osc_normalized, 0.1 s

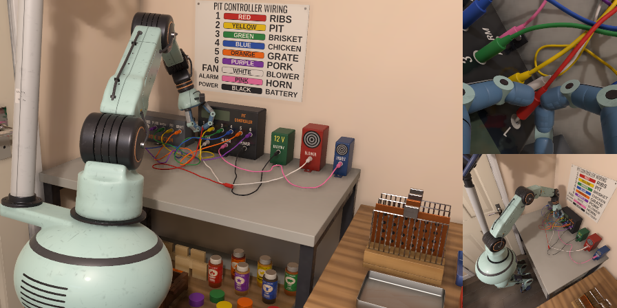R 594 113 87, 11 -37 -92, -45 81 -37, 5, tips 0 -14 132, 7 6 132, -5 8 131. Base. Camera -880 -664 529, 87 39 -30, 42 -91 4

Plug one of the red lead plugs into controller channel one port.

[0.005, 0.021, 0.002, 0.083, -0.079, 0.007, 1.00, 0.000, 0.000, 0.000, 0.000, 0.000, 0.000, 0.000, 0.000, 0.000, 0.000, 0.000, 0.000]
